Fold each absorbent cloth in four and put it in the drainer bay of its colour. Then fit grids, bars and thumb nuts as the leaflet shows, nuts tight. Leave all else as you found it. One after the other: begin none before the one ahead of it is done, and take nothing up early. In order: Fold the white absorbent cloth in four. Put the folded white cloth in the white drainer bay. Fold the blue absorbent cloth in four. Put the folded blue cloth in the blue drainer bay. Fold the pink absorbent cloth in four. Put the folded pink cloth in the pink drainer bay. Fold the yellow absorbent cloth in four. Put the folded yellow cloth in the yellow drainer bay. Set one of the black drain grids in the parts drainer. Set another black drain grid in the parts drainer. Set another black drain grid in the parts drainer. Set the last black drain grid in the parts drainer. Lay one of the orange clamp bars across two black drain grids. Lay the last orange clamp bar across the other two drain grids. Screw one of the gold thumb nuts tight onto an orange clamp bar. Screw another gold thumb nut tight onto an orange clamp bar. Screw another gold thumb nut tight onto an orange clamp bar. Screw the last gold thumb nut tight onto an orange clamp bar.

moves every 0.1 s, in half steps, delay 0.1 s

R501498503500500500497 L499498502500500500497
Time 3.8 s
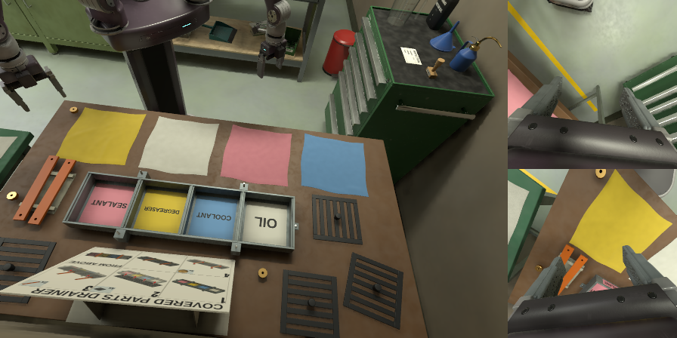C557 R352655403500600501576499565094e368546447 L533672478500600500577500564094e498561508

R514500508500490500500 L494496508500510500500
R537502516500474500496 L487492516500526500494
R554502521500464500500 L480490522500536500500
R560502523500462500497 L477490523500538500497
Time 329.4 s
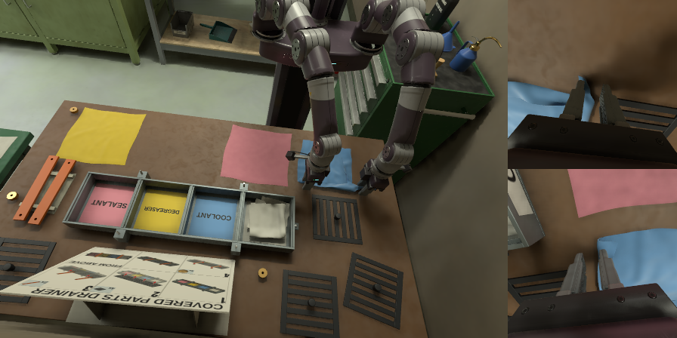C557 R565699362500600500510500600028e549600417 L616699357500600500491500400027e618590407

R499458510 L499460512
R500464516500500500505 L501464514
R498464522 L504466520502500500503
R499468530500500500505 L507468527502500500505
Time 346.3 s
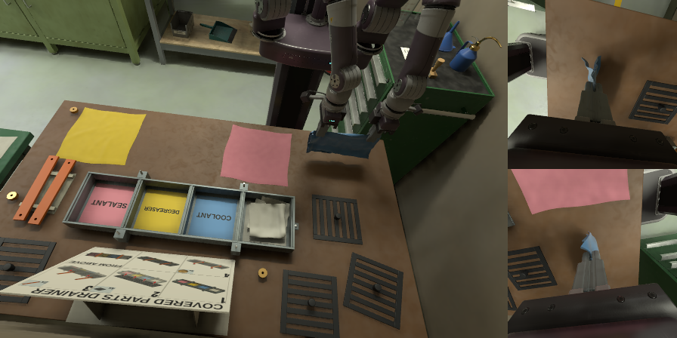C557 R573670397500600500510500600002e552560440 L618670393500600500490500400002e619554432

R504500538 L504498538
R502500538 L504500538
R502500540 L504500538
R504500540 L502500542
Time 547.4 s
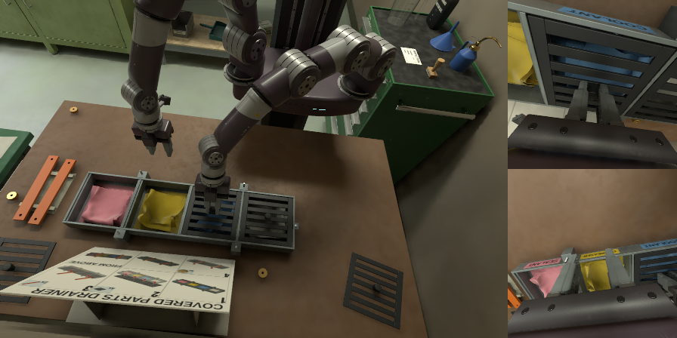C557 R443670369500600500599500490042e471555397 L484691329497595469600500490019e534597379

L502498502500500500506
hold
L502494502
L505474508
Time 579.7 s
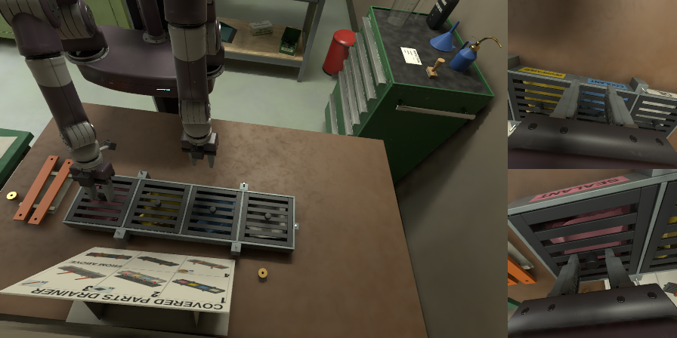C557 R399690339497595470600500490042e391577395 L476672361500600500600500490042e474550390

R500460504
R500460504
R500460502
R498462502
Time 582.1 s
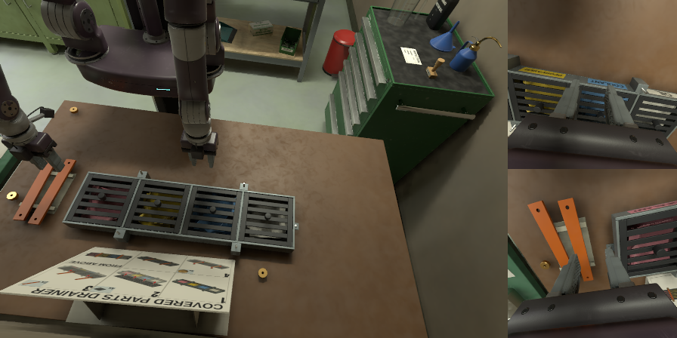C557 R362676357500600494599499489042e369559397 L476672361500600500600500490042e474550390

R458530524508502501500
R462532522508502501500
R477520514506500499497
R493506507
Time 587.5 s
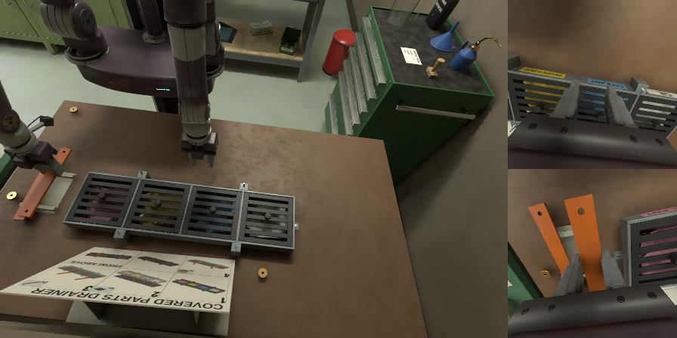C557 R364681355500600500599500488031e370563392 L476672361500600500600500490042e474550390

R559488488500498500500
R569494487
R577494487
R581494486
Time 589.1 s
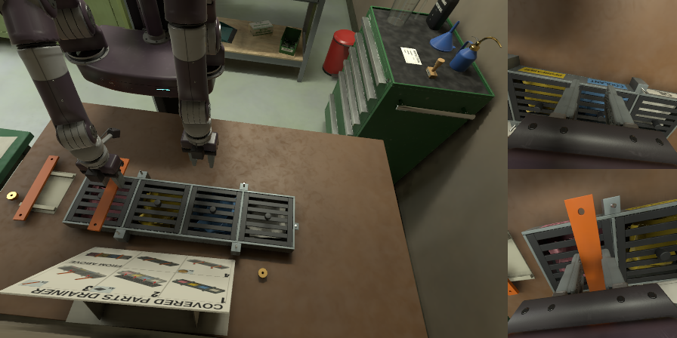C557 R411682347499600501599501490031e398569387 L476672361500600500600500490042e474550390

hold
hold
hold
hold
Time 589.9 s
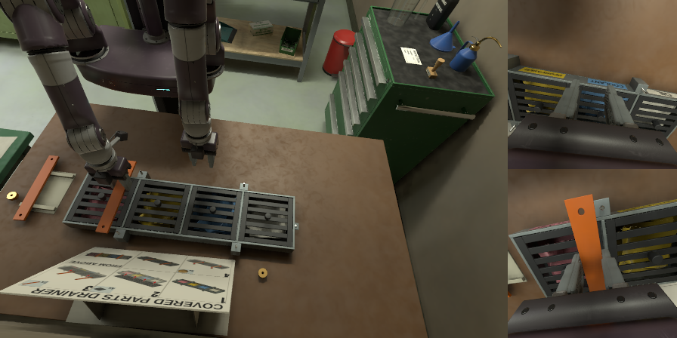C557 R416684346499600501599501490031e400572386 L476672361500600500600500490042e474550390

R518506498
R514504499
R508502499
R506502501
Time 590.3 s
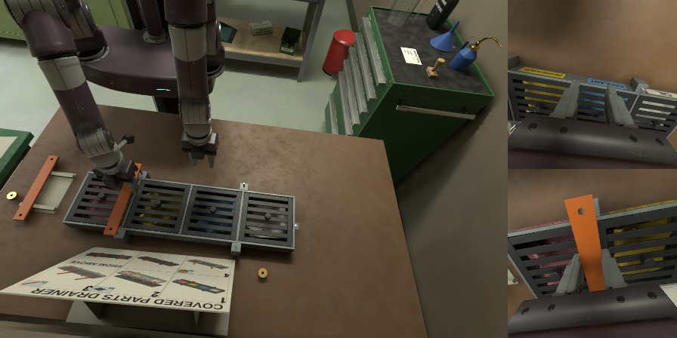C557 R419685345500600500600500491031e402573386 L476672361500600500600500490042e474550390

R506502501
R504502502
R502502502
hold
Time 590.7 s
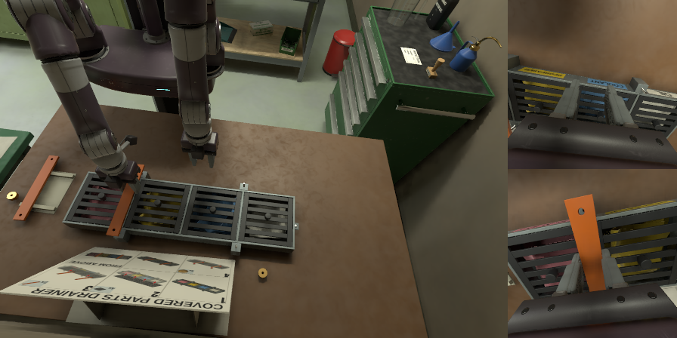C557 R420686345500600500600500491031e403574385 L476672361500600500600500490042e474550390

R500498502
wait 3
R500498502
R500500502
R500502502
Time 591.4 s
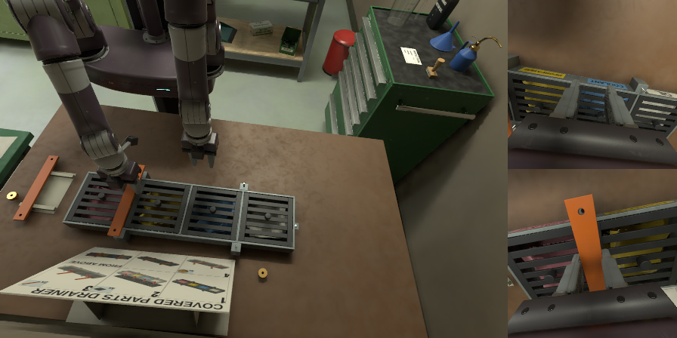C557 R421687345500600500600500491031e403575385 L476672361500600500600500490042e474550390

R500502502
R500502502
R498502504500502500500
hold
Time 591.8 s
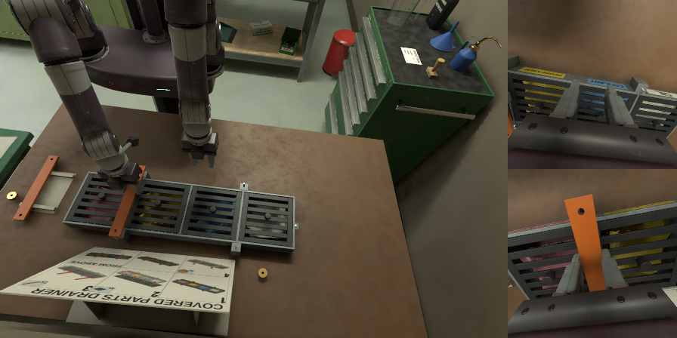C557 R421688345500600500600500490031e403575385 L476672361500600500600500490042e474550390

hold
hold
R500500500
hold
R498502500
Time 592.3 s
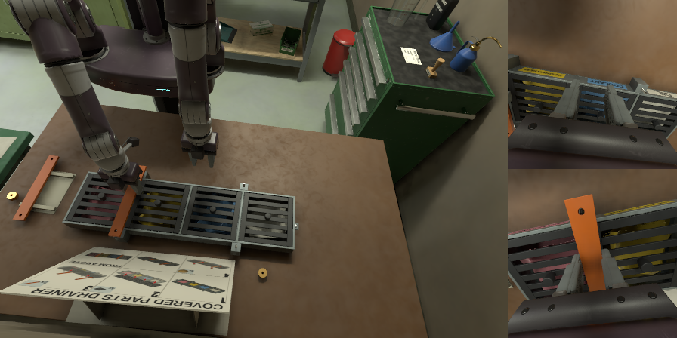C557 R421688345500600500599500490031e403576385 L476672361500600500600500490042e474550390

R498502502
R498502502
R500502502
R500502502
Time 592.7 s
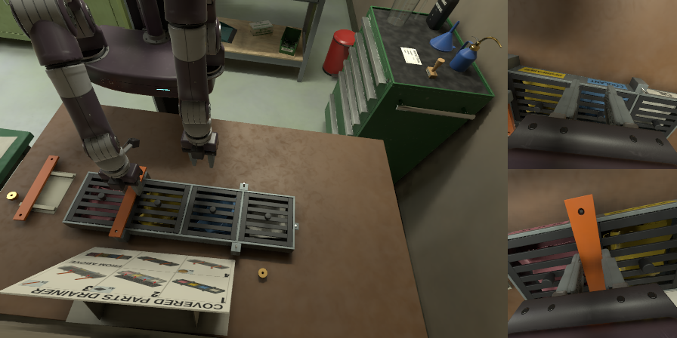C557 R421689345500600500599500490031e403576384 L476672361500600500600500490042e474550390

R500502502
R498502502
R498502502
hold
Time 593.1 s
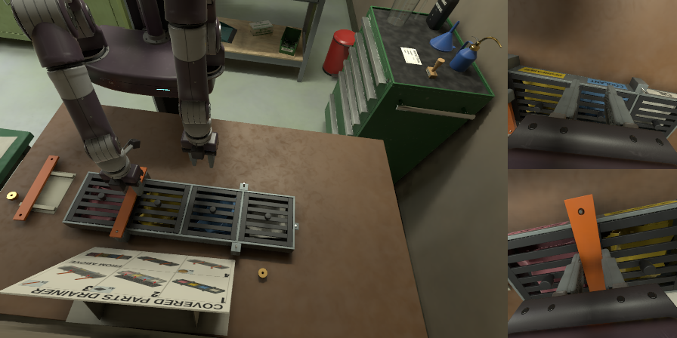C557 R421690345500600500599500490031e403577384 L476672361500600500600500490042e474550390

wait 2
R498500502
R498504500
R498504500
R500504502
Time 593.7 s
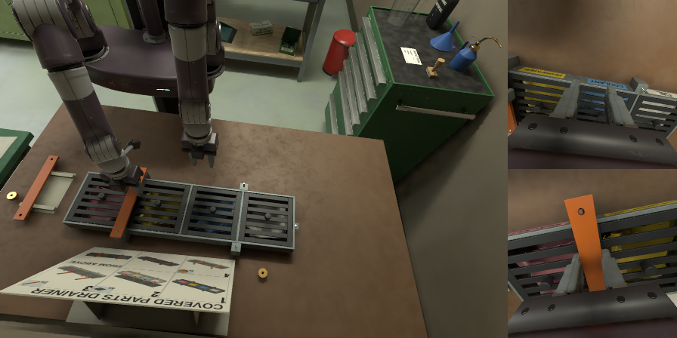C557 R421691345500600500599500490031e404578384 L476672361500600500600500490042e474550390

R500502502
R498502502
R498502502
R498504502
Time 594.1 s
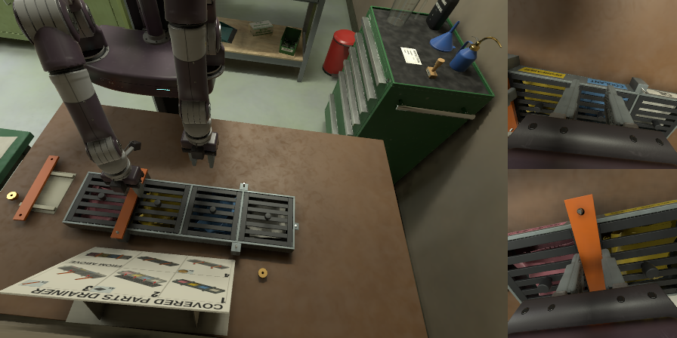C557 R421692345500600500599500490031e404579383 L476672361500600500600500490042e474550390

R498504502
R498504502
hold
hold
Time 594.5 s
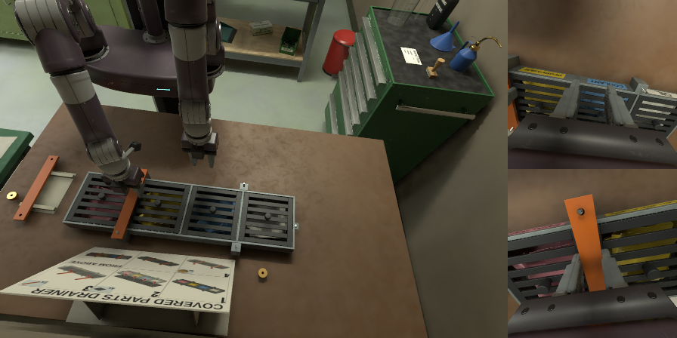C557 R421693345500600500599500490031e404579383 L476672361500600500600500490042e474550390

R498500502
R498498502
L498498502
R498498502498500500507
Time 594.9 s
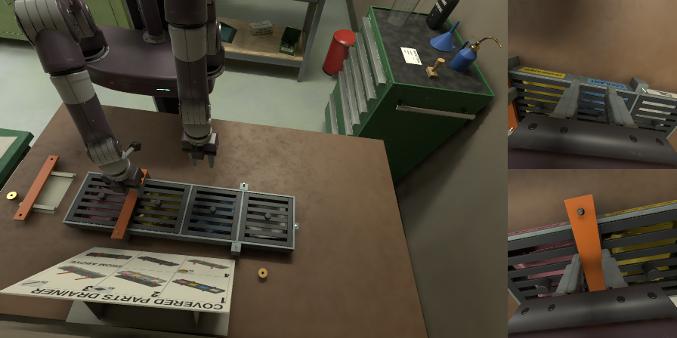C557 R421693345500600500599500490031e404579383 L476672361500600500600500490042e474550390

hold
R500498502500500500514
R500498502500500500512
R498498502
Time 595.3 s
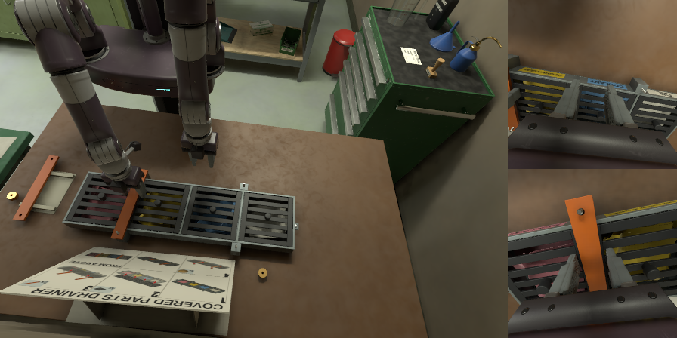C557 R421693345500600500599500490044e404579383 L476672361500600500600500490042e474550390

R498486502
R498472502
R498466502
R496466504
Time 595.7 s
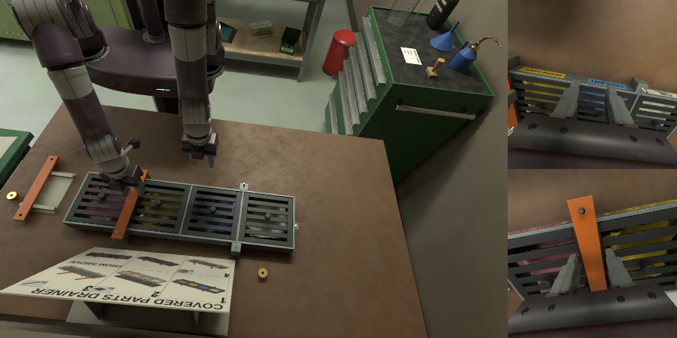C557 R421689345500600500599500490044e403576385 L476672361500600500600500490042e474550390

R487456511
R476446520
R468442525
R466442525502498500500
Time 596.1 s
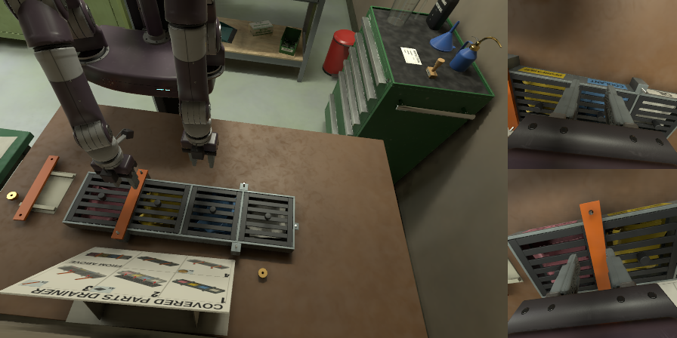C557 R417679348500600499599500490044e400567390 L476672361500600500600500490042e474550390

R466440525
R470446523
R479464516500500502500
hold
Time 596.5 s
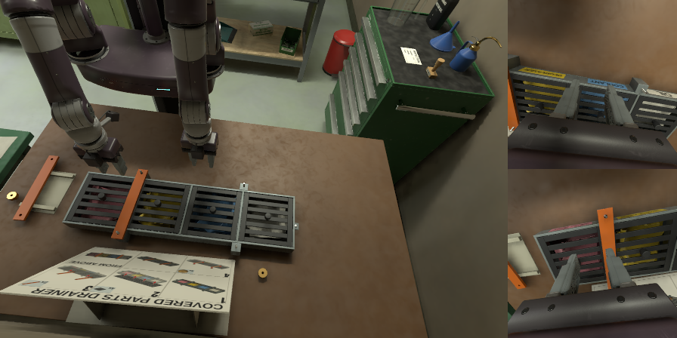C557 R411668352500600500600500491044e395558396 L476672361500600500600500490042e474550390

hold
hold
hold
R461500510
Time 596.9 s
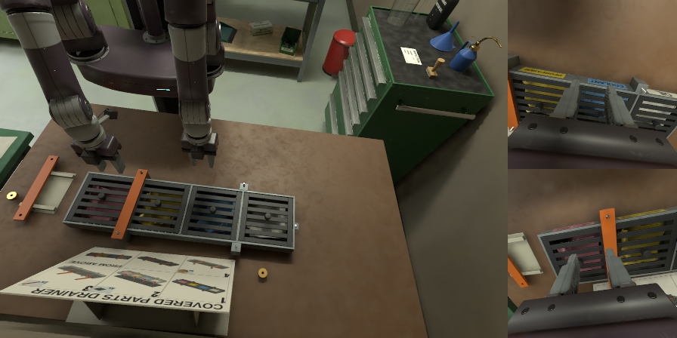C557 R411668352500600500600500491044e395558396 L476672361500600500600500490042e474550390

R421500516
R403502517e449494513 Le500500498
R403506517500498500500
R407508517
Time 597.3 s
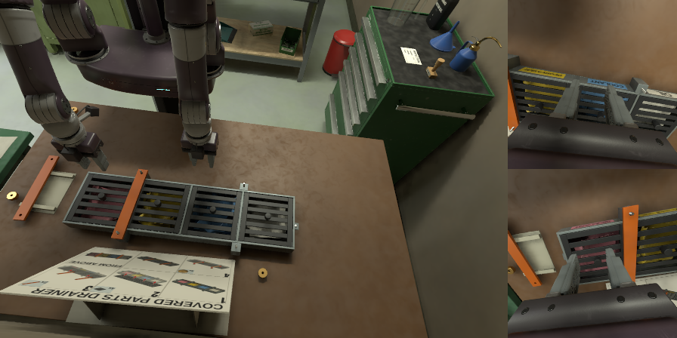C557 R394669355501600500600499491044e386557398 L475672361500600500600500490042e474550390

R411510517500498502504
R415510514
R417512514500500502497
R419512514500500502500
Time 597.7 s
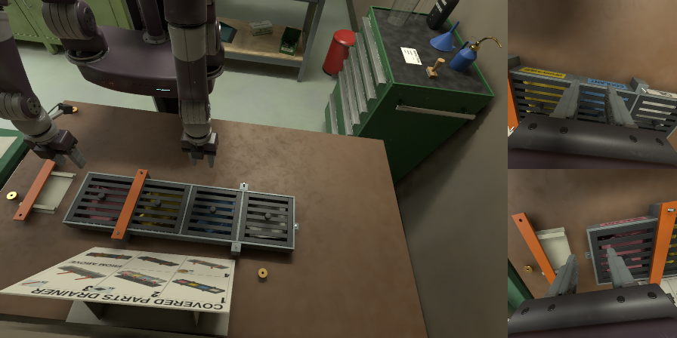C557 R377671357501600500600499492045e377557398 L476672361500600500600500490042e474550390

R421514514
R427516513
R429518513500498502500
R433520511
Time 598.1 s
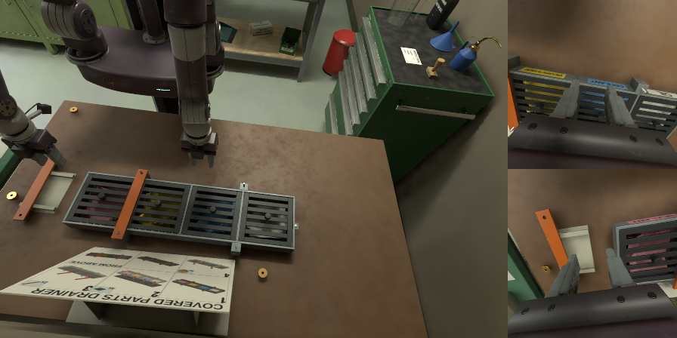C557 R361675359501600500600499493045e369559397 L475672361500600500600500490042e474550390

R433526511500498502505
R437528510
R439532510
R443534510500500502497
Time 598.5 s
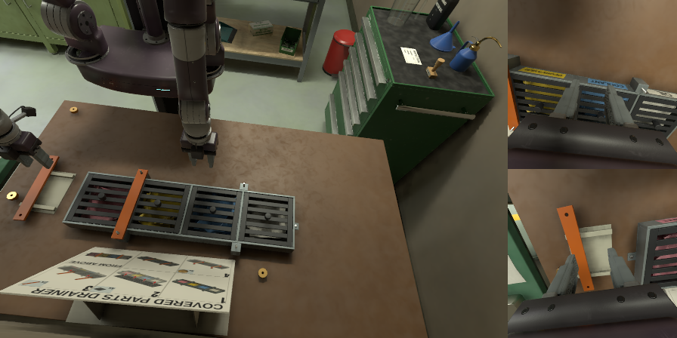C557 R348681361501600500600499494050e360564395 L475672361500600500600500490042e474550390

R449532509
R466520505
hold
R498500502498500502500
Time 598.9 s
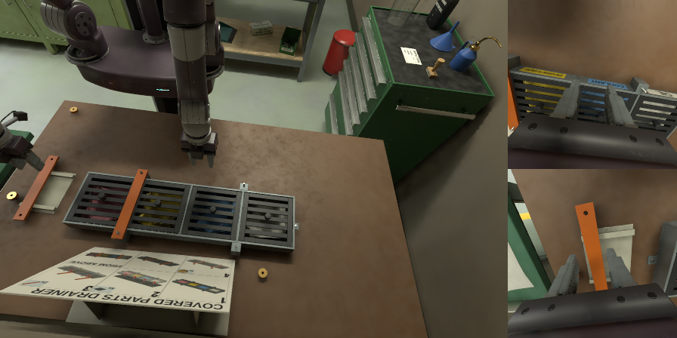C557 R341686362501600500600499494047e355568394 L475672361500600500600500490042e474550390

R502498502
hold
hold
hold
R502522498500500500503
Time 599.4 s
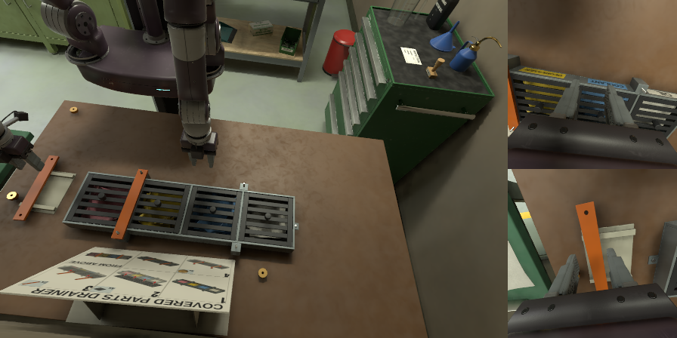C557 R341686362500600500600500494047e355568394 L475672361500600500600500490042e474550390

R501544494500498500497
R501548494
R501540494
R502532500
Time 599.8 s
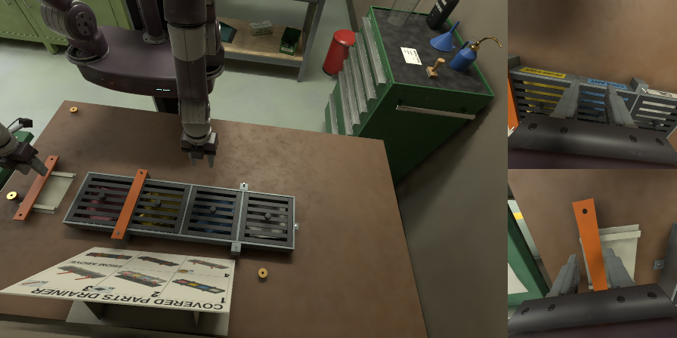C557 R341694360500600500600500495044e354575389 L475672361500600500600500490042e474550390

R500524502
R500518502
R500516502500500500503
R500510500
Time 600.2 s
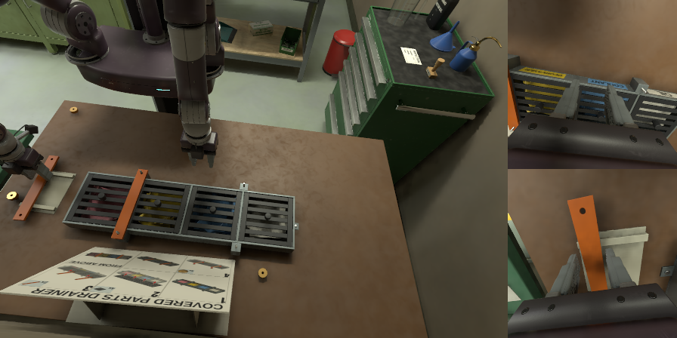C557 R341699360500600500600500495044e353579388 L475672361500600500600500490042e474550390

R500506500498500500495
R500502500
hold
hold
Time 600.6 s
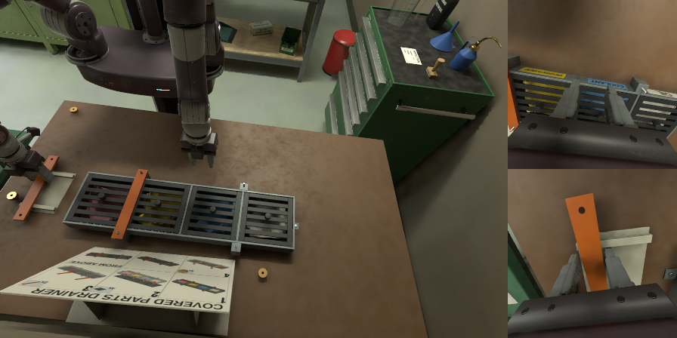C557 R341701360500600500600500495042e353580387 L475672361500600500600500490042e474550390

R500498502500500500492
hold
R500498502500500500483
hold
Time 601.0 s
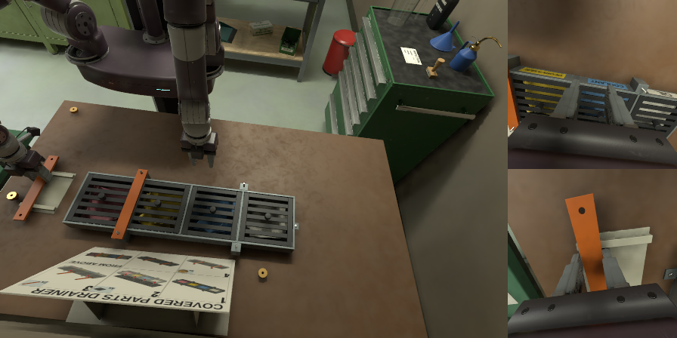C557 R341701360500600500600500495031e353580387 L475672361500600500600500490042e474550390

R502498502500500500490
R502498502500500500490
R500498502500500502490
R500498502
hold
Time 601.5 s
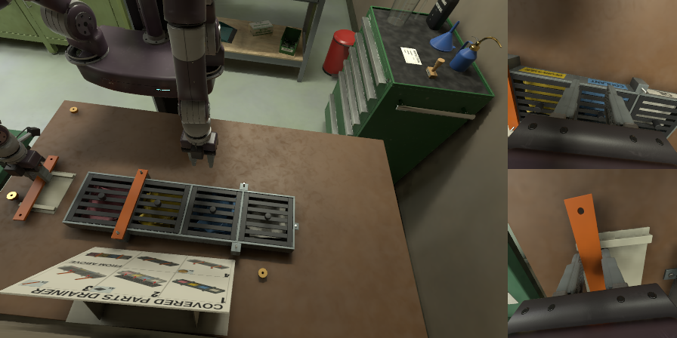C557 R341701360500600500600500495031e353580387 L475672361500600500600500490042e474550390

hold
R500490502 L516498498
R500484502 L532498495
R502476502 L540498494
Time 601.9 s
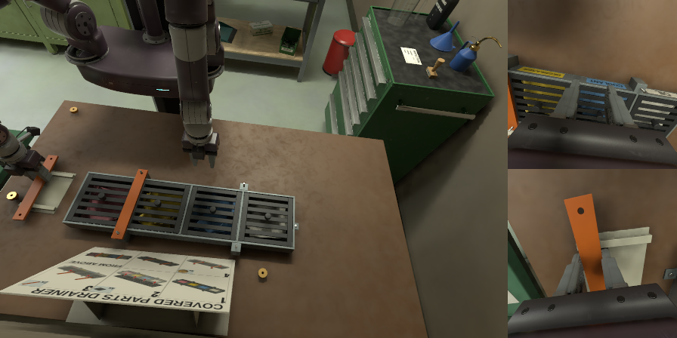C557 R341699360500600500600500495031e353578388 L478672360500600500600500490042e476550389

R502474502 L538498496
R500470502 L538498496
R502468502 L538498494
R508462501 L537496492
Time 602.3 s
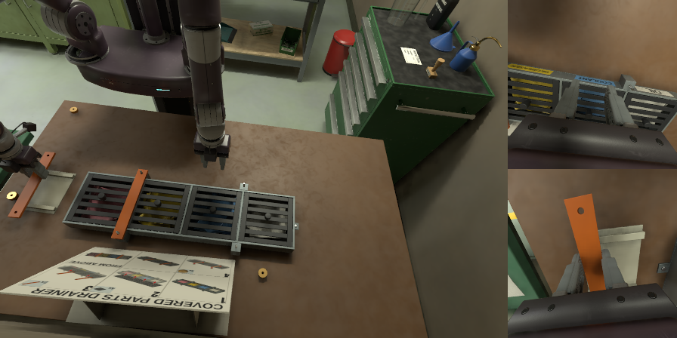C557 R341694360499600500600500495031e354574390 L486672359500600500599500490042e481551389

R518456498 L538496494
R532450497500502498500 L538498494
R542446494 L538498494
R549452491 L538498494
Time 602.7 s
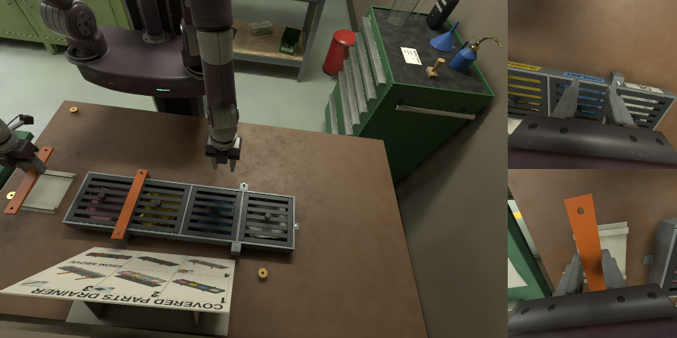C557 R347684359500600500600500494031e359566393 L494671358500600500599500490042e485551389

R555462491 L538498494
R566476492500502500500 L536498495
R573484491 L536498495
R583490490 L538496494
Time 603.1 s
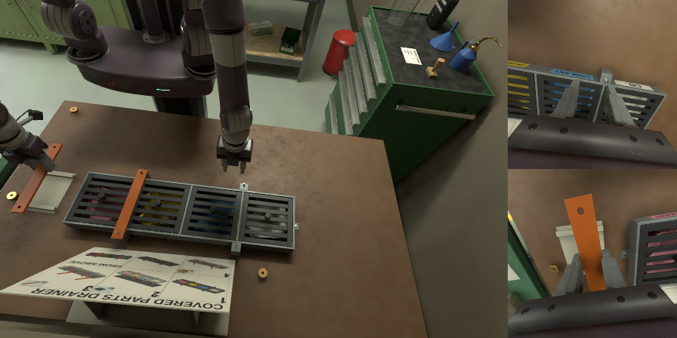C557 R360678357499600500600501493031e368562394 L502671356500600500600500490042e489552388

R593490487 L538498494
R599492486500502498500 L536498495
R599494488 L536498495
R595496489500502496500 L536496495
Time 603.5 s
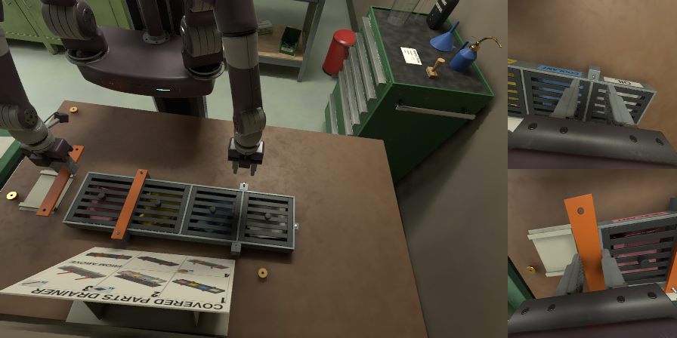C557 R380677354498600500600502492031e379561393 L510671354500600500599500490042e494554388

R589496489 L536496497
R581496490 L536496495
R573498491 L536498495
R567498491 L536498495
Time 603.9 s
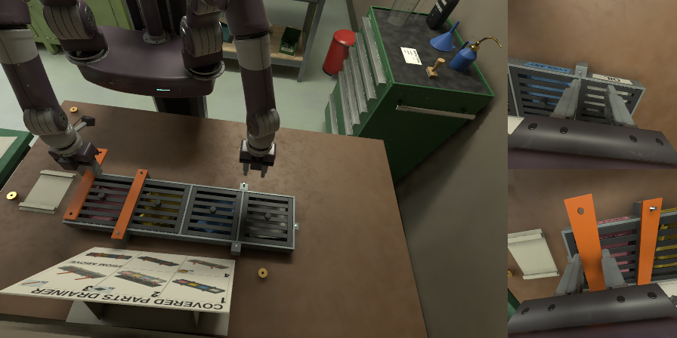C557 R397677352499600500600501491031e388562392 L518671353500600500599500490042e498555388

R564498492 L536496495
R560498494500502498500 L534496495
R558498494 L534496495
R554498495 L534498495
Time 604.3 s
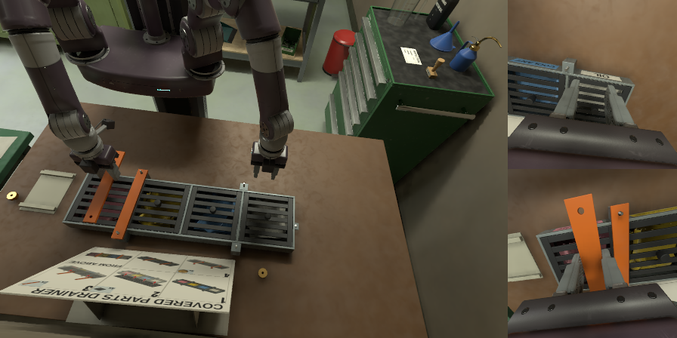C557 R410677351500600501600501490031e395564391 L525671352500600500599500490042e502557387

R546498496 L534496495
R528498497 L520496498
L506496501
hold
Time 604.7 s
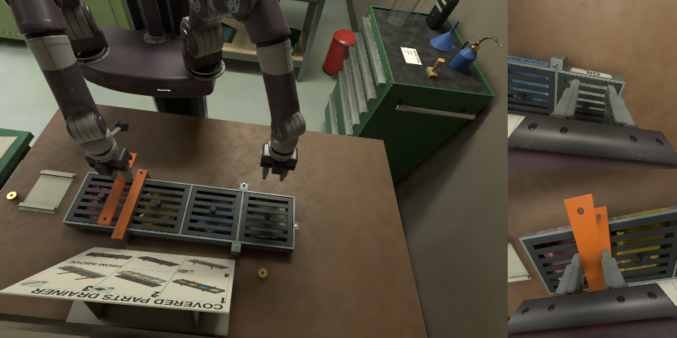C557 R416677350500600501600500490031e399565391 L530671351500600500600500490042e504558387

hold
R498498502498500500500
hold
L496498502
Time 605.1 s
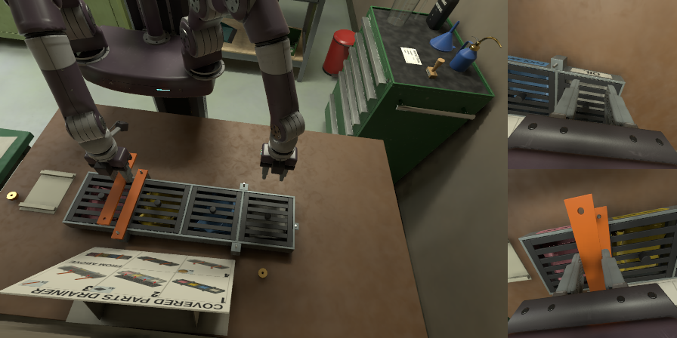C557 R416677350500600500600500490031e399565391 L530671351500600500600500490042e504558387

hold
hold
hold
hold
hold
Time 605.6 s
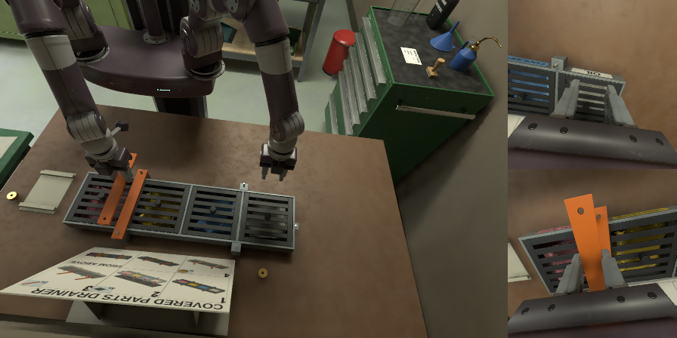C557 R416677350500600500600500490031e399565391 L530671351500600500600500490042e504558387

B500507500
B501519500
B501533500
B501544500
